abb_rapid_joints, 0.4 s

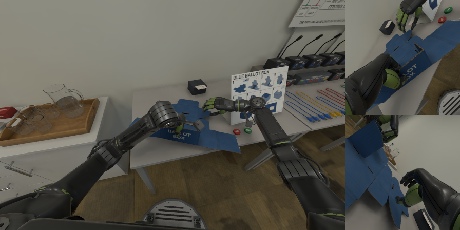R joints 44 33 -27 68 109 -72 -88, 579 -171 112, 31 52 -80, 1 84 55, 40, tips 15 19 124, 21 74 125, 4 74 125, -12 75 122, -28 77 109. L joints 46 11 -50 120 27 -109 48, 412 -7 133, -8 -2 -100, -95 30 7, 0, tips 16 -35 123, 22 -47 125, 4 -46 124, -12 -47 122, -27 -49 109. Torso joints 363. Base. Head 3 46. Camera 104 3 573, 69 4 -72, 6 -100 0
T_ROB_R: MoveAbsJ [43.8,33.5,-26.5,67.5,109.4,-71.6,-87.7], vmax, fine, tool0;
T_ROB_R: g_MoveTo 39.9;
T_ROB_R: Set_thumb [14.8,19.4,124.5];
T_ROB_R: Set_index [21.1,74.4,125.3];
T_ROB_R: Set_middle [4.4,74.2,125.4];
T_ROB_R: Set_ring [-12.3,75.1,122.0];
T_ROB_R: Set_little [-27.7,76.8,109.4];
T_ROB_L: MoveAbsJ [46.2,11.4,-50.2,120.1,27.4,-109.5,48.4], vmax, fine, tool0;
T_ROB_L: g_MoveTo 0.0;
T_ROB_L: Set_thumb [16.0,-35.3,122.6];
T_ROB_L: Set_index [21.5,-47.3,124.6];
T_ROB_L: Set_middle [3.9,-45.7,124.4];
T_ROB_L: Set_ring [-12.4,-46.6,121.9];
T_ROB_L: Set_little [-27.3,-48.8,109.4];
Set_torso [363.4];
Set_base [0.0,0.0,0.0];
Set_head [3.5,46.1];

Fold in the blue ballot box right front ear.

T_ROB_R: MoveAbsJ [44.0,33.3,-26.7,67.1,109.3,-72.0,-88.5], vmax, fine, tool0;
T_ROB_R: g_MoveTo 40.1;
T_ROB_R: Set_thumb [15.0,19.7,124.6];
T_ROB_R: Set_index [21.0,74.6,125.3];
T_ROB_R: Set_middle [4.4,74.4,125.5];
T_ROB_R: Set_ring [-12.3,74.9,121.9];
T_ROB_R: Set_little [-27.6,77.3,109.3];
T_ROB_L: MoveAbsJ [46.7,11.5,-50.1,119.9,28.4,-109.6,48.7], vmax, fine, tool0;
T_ROB_L: Set_thumb [17.5,-68.6,105.3];
T_ROB_L: Set_index [17.2,-23.6,111.7];
T_ROB_L: Set_middle [5.9,-33.7,116.4];
T_ROB_L: Set_little [-27.2,-48.8,109.4];
Set_base [0.1,-0.2,0.0];
